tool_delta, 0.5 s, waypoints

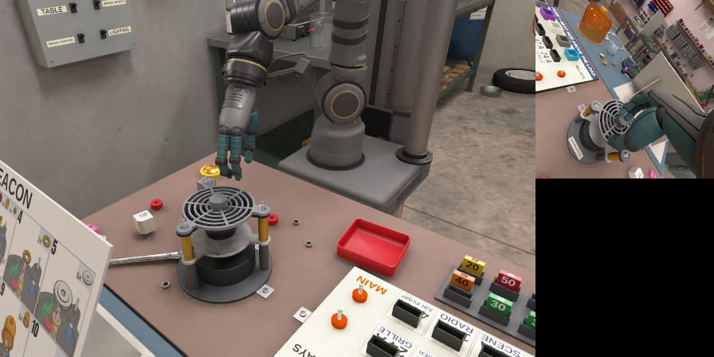R -45 291 520, 1 100 2, -39 2 -92, 36, tips 13 16 104, 20 64 105, 5 64 105. Base. Camera 470, -1 52 85, 100 2 0

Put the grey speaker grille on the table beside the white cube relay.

R480544520498501533499t500499500i500499500m500500500 B500500500
